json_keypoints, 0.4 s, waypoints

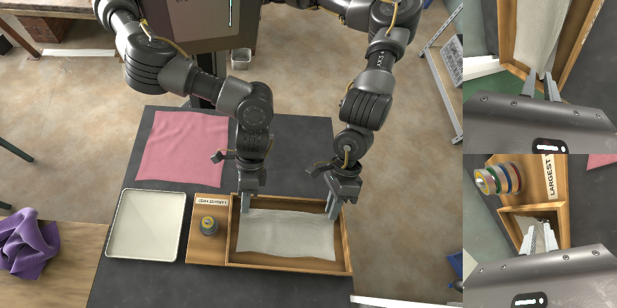R 689 3 54, 54 -16 -83, -80 23 -56, 17. L 753 226 55, 54 -16 -82, -79 23 -57, 17. Camera 859 -79 718, -44 11 -89, 21 98 1
{"right": {"points": [624.4, 22.1, 153.2, 703.7, -1.1, 64.3, 674.3, 7.3, 43.5]}, "left": {"points": [688.1, 244.5, 154.0, 738.5, 230.1, 44.5, 768.1, 221.5, 65.6]}}

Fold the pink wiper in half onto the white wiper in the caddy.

{"right": {"points": [574.3, -9.6, 211.1, 657.6, -34.2, 120.5, 594.8, -15.7, 87.4]}, "left": {"points": [638.4, 209.9, 210.9, 658.0, 204.4, 86.6, 723.4, 185.5, 121.2]}}
